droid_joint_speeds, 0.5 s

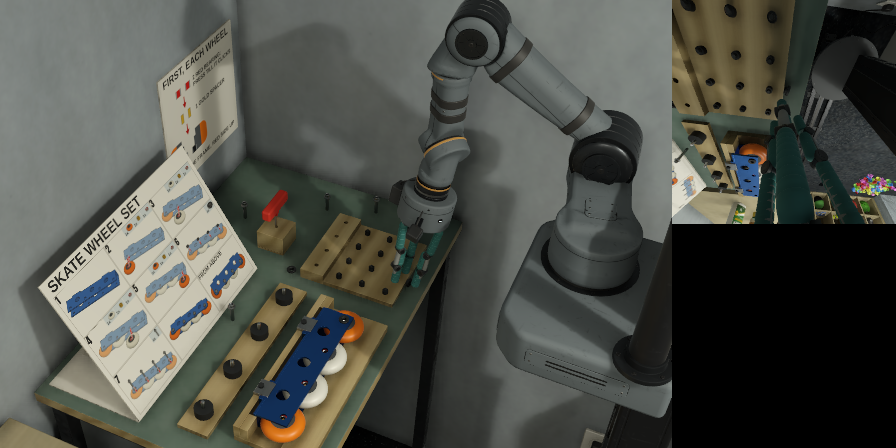R joints 78 -83 47 133 -43 -13 95, 393 -87 56, 12 15 -98, -64 -75 -19, 30. Torso joints 901. Base. Camera -27 1135 1304, 32 -68 -66, -90 -43 1

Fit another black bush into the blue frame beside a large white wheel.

[0.25, -0.01, 0.13, -0.04, 0.07, -0.21, -0.10, 0.76, 0.000, 0.000, 0.000, 0.000]
